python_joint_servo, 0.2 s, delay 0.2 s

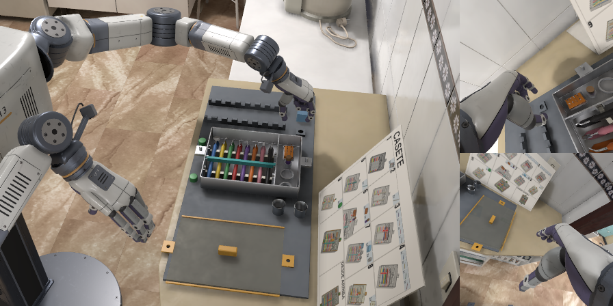R joints 95 48 -68 131 -108 101 -103, 450 -150 268, 0 0 -100, 100 0 0, 96, tips 15 -12 123, 21 106 124, 4 106 125, -13 107 122, -28 104 102. L joints 60 59 -54 82 53 -65 34, 657 443 97, 2 2 -100, -97 -24 -2, 30, tips 15 -15 124, 14 -78 125, 6 -43 73, -9 -40 64, -22 -40 57. Torso joints 686. Base. Camera 840 -688 1078, -22 67 -71, 94 33 2
right.servo_j([1.650, 0.846, -1.180, 2.292, -1.882, 1.769, -1.800])
right.gripper.move(0.096)
right.move_thumb(0.015, -0.012, 0.123)
right.move_index(0.021, 0.106, 0.124)
right.move_middle(0.004, 0.106, 0.125)
right.move_ring(-0.013, 0.107, 0.122)
right.move_little(-0.028, 0.104, 0.102)
left.servo_j([1.053, 1.031, -0.945, 1.440, 0.922, -1.141, 0.600])
left.gripper.move(0.030)
left.move_thumb(0.015, -0.015, 0.124)
left.move_index(0.014, -0.078, 0.125)
left.move_middle(0.006, -0.043, 0.073)
left.move_ring(-0.009, -0.040, 0.064)
left.move_little(-0.022, -0.040, 0.057)
torso.move(0.686)
base.move(0.000, 0.000, 0.000)

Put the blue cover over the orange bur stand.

right.servo_j([1.650, 0.846, -1.181, 2.292, -1.883, 1.769, -1.800])
left.servo_j([1.064, 1.078, -0.944, 1.194, 1.116, -1.013, 0.288])
left.gripper.move(0.025)
left.move_thumb(0.015, -0.018, 0.124)
left.move_index(0.015, -0.075, 0.125)
left.move_middle(0.006, -0.043, 0.074)
left.move_ring(-0.009, -0.040, 0.066)
left.move_little(-0.021, -0.039, 0.060)
